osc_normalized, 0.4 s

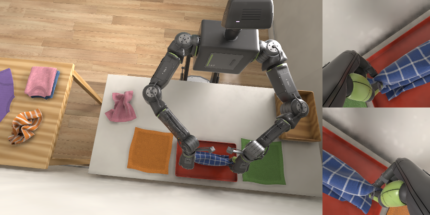R 608 -120 97, -23 9 -97, 97 0 -24, 0, tips 15 40 125, 16 53 126, 6 45 63, -10 43 56, -22 42 51. L 603 106 99, -23 -8 -97, -97 0 23, 0, tips 16 -44 122, 16 -60 125, 7 -45 62, -10 -43 56, -22 -42 51. Base. Camera 641 -276 1125, -29 -3 -96, -10 99 0

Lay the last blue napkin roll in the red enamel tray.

[0.126, -0.001, -0.122, -0.002, 0.027, 0.001, 1.00, 0.000, 0.000, 0.000, 0.000, 0.000, 0.000, 0.000, 0.000, 0.000, 0.000, 0.000, 0.000, 0.000, 0.000, 0.000, 0.127, -0.001, -0.121, -0.001, 0.034, 0.008, 1.00, 0.000, 0.000, 0.000, 0.000, 0.000, 0.000, 0.000, 0.000, 0.000, 0.000, 0.000, 0.000, 0.000, 0.000, 0.000, 0.000, 0.000, 0.000]
